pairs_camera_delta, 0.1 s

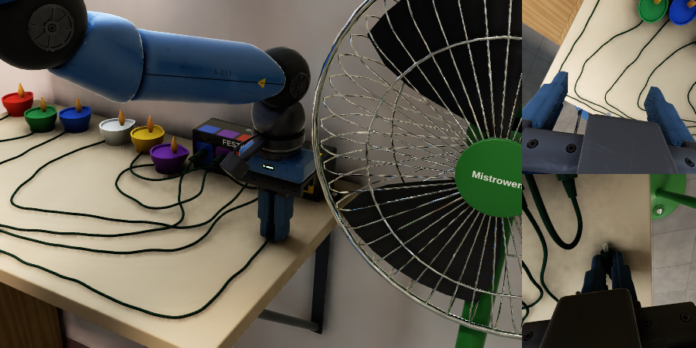R 20 76 910, -2 88 47, 87 24 -42, 12. L -495 -250 1051, -2 89 46, 100 6 -7, 94. Base. Camera 505, 2 -89 -46

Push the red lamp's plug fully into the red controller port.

R: position x=+0 y=-15 z=-6 grip=-12 | L: position x=+0 y=+0 z=+0 | base forward=+0 left=+0 turn_left=+0.0
